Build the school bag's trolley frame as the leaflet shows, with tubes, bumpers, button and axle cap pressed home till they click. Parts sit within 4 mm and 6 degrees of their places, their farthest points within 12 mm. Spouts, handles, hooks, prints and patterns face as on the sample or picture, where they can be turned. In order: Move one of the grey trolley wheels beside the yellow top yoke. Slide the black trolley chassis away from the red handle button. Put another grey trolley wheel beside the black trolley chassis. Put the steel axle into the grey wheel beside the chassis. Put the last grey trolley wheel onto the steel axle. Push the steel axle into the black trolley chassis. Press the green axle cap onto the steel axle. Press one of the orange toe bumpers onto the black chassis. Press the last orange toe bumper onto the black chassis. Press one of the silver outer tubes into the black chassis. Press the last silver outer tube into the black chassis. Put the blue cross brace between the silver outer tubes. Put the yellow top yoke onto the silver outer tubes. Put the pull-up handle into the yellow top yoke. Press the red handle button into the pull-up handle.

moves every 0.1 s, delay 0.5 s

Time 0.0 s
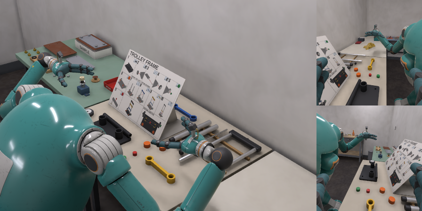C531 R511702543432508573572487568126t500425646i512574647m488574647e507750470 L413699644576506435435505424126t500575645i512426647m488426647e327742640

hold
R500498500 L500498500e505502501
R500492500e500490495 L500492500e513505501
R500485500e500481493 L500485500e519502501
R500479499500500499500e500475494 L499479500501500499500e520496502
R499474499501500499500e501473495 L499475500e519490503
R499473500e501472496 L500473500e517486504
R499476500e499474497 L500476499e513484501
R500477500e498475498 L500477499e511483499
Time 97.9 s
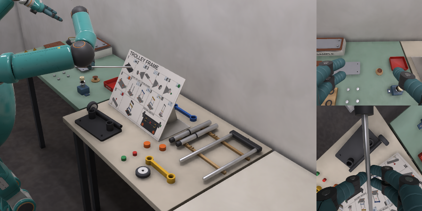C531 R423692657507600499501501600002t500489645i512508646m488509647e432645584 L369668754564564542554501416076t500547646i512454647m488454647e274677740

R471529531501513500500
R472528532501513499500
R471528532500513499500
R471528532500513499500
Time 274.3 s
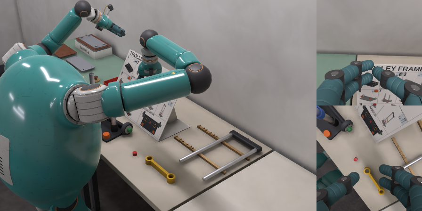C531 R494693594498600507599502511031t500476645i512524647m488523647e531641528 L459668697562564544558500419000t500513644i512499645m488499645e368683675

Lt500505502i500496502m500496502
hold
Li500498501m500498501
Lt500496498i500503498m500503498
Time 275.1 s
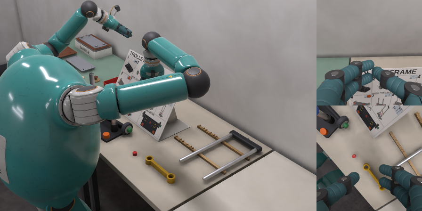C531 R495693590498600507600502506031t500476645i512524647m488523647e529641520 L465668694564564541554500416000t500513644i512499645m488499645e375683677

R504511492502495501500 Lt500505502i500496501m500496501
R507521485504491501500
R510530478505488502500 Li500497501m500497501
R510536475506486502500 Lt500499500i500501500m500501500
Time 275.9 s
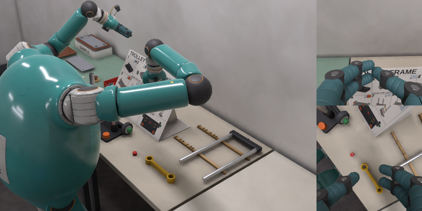C531 R497699586496599511599502516031t500476645i512524647m488523647e530644515 L465669695564564541554500416000t500513644i512499645m488499645e375683677

R504537473506485502500 Lt500502501i500499501m500499501
R504534471506486502500 Lt500505502i500496502m500496502
R504527475505488502500
R503519482504491501500
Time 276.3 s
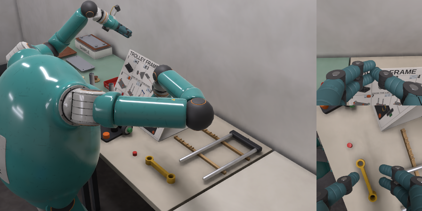C531 R500717575489597519592503538031t500476645i512524647m488523647e530654496 L465668694564564541554500416000t500509643i512502644m488502644e375683677

R502510491 Lt500495498i500503498m500503498
R500503497 Lt500489495i500508495m500508495
Lt500488495i500509495m500509495
Lt500491496
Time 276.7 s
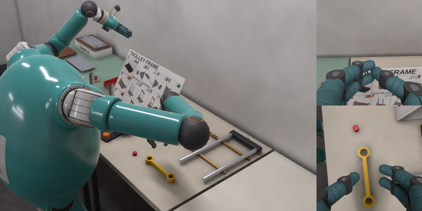C531 R502732563481595525582501557031t500476645i512524647m488523647e525659480 L465668694564564541554500416000t500512644i512500645m488500645e375683677

R500503500 Lt500499500i500502500m500502500
R499514500e501504503 Lt500505502i500497502m500497502
R499525499500501501500 Lt500505502
R499531498500502501500
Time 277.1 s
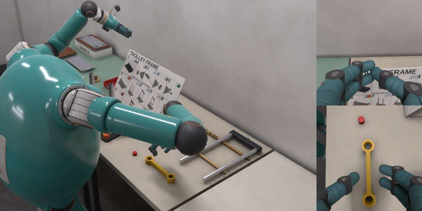C531 R502736560479594527579500562031t500476645i512524647m488523647e523659474 L465669694564564541554500416000t500509643i512501644m488501644e375683677

R498533498500503500500 Lt500499499i500501499m500501499
R499527499 Lt500492497i500506497m500506497
R499521499 Lt500488494i500509495m500509495
R500516500 Lt500490495
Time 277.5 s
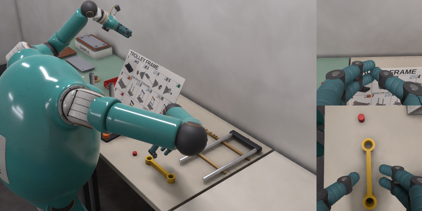C531 R502740560479594527579500562031t500476645i512524647m488523647e523660475 L465668694564564541554500416000t500511644i512501645m488501645e375683677

R500513500 Lt500498499i500502499m500502499
R500507500 Lt500505502i500496502m500496502
hold
hold
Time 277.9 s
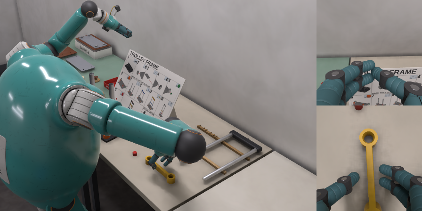C531 R502753559480594527581500559031t500476645i512524647m488523647e523667476 L465669694564564541554500416000t500510643i512501644m488501644e375683677

R501500500t500505500i500495500m500495500 Lt500498499i500501499m500501499
R502501501 Lt500491497i500507497m500507497
Rt500505500i500495500m500495500 Lt500488494i500509495m500509495
Rt500505500i500495500m500495500 Lt500490495i500508496m500508496
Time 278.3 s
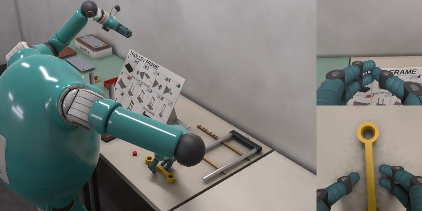C531 R502757559480594527581500559031t500476645i512524647m488523647e523671477 L465668694564564541554500416000t500511643i512501645m488501645e375683677

Rt500505500i500495500m500495500 Lt500498499i500502499m500502499
Rt500505500i500495500m500494500 Lt500505502i500497502m500497502
Rt500505500i500495500m500494500
Rt500505500i500495500m500494500 Li500497501m500497501
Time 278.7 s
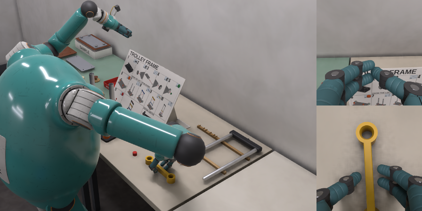C531 R502757559480594527581500559023t500480645i512520647m488520647e523671477 L465668694564564541554500416000t500510643i512501644m488501644e375683677

Rt500505500i500495500m500494500 Lt500499500i500500499m500500499
Rt500499500i500500499m500494500 Lt500493497i500505497m500505497
Rt500505498i500496498m500496498 Lt500488495i500509496m500509496
Rt500515493i500489495m500489495
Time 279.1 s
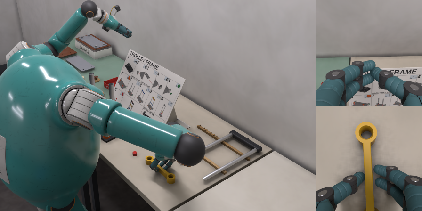C531 R502757559480594527581500559013t500485645i512515647m488516647e523671477 L465669694564564541554500416000t500511643i512501645m488501645e375683677

Rt500524488i500482493m500483492 Lt500497499i500502499m500502499
Rt500525486i500480491m500481491 Lt500504502i500497502m500497502
R500499500 L500499501t500505502i500496502m500496502
R500492500m500481491 L500497507
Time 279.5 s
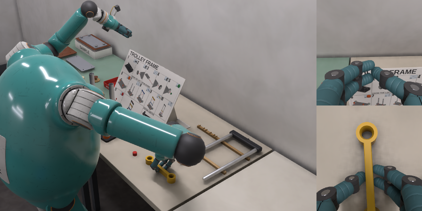C531 R503757559480594528581500559010t500486646i512513647m488513648e523671477 L465669694564564541554500416000t500511643i512501644m488501644e375683677

R499483501t500521488i500482492m500483492 L499494513t500500499i500500499m500500499
R496476507t500517492i500486494m500486494 L499493515t500492497i500506497m500506497
R492472516t500518491i500485494m500485494 L499494514t500487494i500509495m500509495
R486470526500499500500t500520490i500483493m500483493 L500496508t500489495
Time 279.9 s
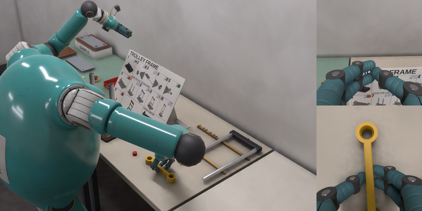C531 R502757559480594527581500559006t500489645i512512646m488512646e523671477 L465669694564564541554500416000t500511644i512501645m488501645e375683677

R482470534t500523488i500481492m500482492 Lt500497499i500502499m500502499
R480470537501499500500t500524487i500480491m500481491e512499537 Lt500505502i500497502m500497502
R479470538
R479469537500499501500
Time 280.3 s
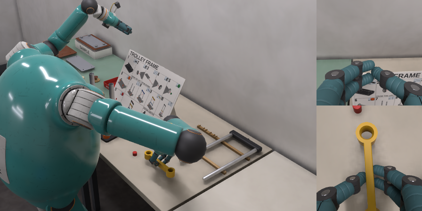C531 R501750561480594527581500559006t500489645i512512646m488512646e523668477 L465666700564565541554500416000t500511643i512501644m488501644e375682677

R480469538501498500500 Lt500499500i500500499m500500499
R480471538 Lt500493497i500505497m500505497
R481471538500499500500 Lt500488494i500509495m500509495
R483472540500499500500
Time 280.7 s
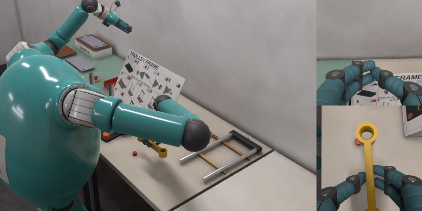C531 R493737576479594528580500561006t500489645i512512646m488512646e527667489 L465666701564565541554500416000t500511644i512501645m488501645e375681678

R484473542500499500500 Lt500497498i500502499m500502499
R485474543500498500500e492486547 Lt500504502i500497502m500497502
R485475543 Lt500505502i500496502m500496502
R483476542500499500500
